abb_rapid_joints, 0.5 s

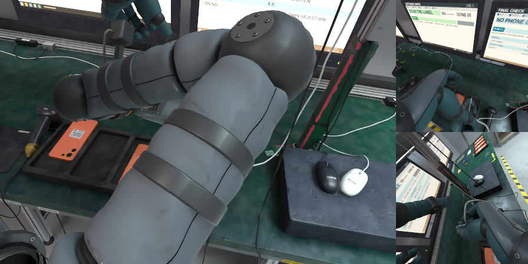R joints 121 14 -114 125 -129 100 46, 486 -31 1118, 91 36 -22, 27 -89 -36, 0, tips 16 40 124, 16 56 125, 6 45 63, -10 42 56, -22 42 51. L joints 133 12 -96 94 88 -97 147, 471 -11 1205, 42 -35 -84, -53 -84 9, 96, tips 15 12 123, 21 -105 124, 4 -106 125, -12 -107 122, -28 -104 102. Torso joints 730. Camera 70 -272 1409, 69 29 -66, 45 -89 8
T_ROB_R: MoveAbsJ [121.1,13.8,-113.5,124.7,-128.8,99.6,45.9], vmax, fine, tool0;
T_ROB_R: g_MoveTo 0.0;
T_ROB_R: Set_thumb [15.5,39.7,123.7];
T_ROB_R: Set_index [16.0,56.2,125.1];
T_ROB_R: Set_middle [6.5,45.0,63.2];
T_ROB_R: Set_ring [-10.1,42.0,56.2];
T_ROB_R: Set_little [-21.8,41.5,51.1];
T_ROB_L: MoveAbsJ [132.6,12.4,-95.6,93.8,87.9,-97.3,146.8], vmax, fine, tool0;
T_ROB_L: g_MoveTo 96.0;
T_ROB_L: Set_thumb [15.3,11.7,123.1];
T_ROB_L: Set_index [20.7,-105.3,123.8];
T_ROB_L: Set_middle [3.8,-106.0,125.1];
T_ROB_L: Set_ring [-12.2,-106.9,121.5];
T_ROB_L: Set_little [-28.0,-104.3,102.2];
Set_torso [729.5];

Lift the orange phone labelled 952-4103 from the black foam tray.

T_ROB_R: MoveAbsJ [127.9,43.1,-110.2,134.2,-127.6,73.4,19.9], vmax, fine, tool0;
T_ROB_R: Set_thumb [16.3,48.5,120.7];
T_ROB_R: Set_index [17.9,47.0,121.6];
T_ROB_R: Set_middle [6.4,44.9,63.0];
T_ROB_R: Set_ring [-10.6,41.5,56.7];
T_ROB_R: Set_little [-21.1,40.7,51.7];
T_ROB_L: MoveAbsJ [129.4,23.6,-100.5,98.9,90.1,-102.4,130.1], vmax, fine, tool0;
T_ROB_L: Set_thumb [15.3,12.0,123.4];
T_ROB_L: Set_index [20.7,-105.4,123.8];
T_ROB_L: Set_middle [3.8,-106.2,125.1];
T_ROB_L: Set_ring [-12.2,-107.1,121.5];
T_ROB_L: Set_little [-28.1,-103.8,102.6];
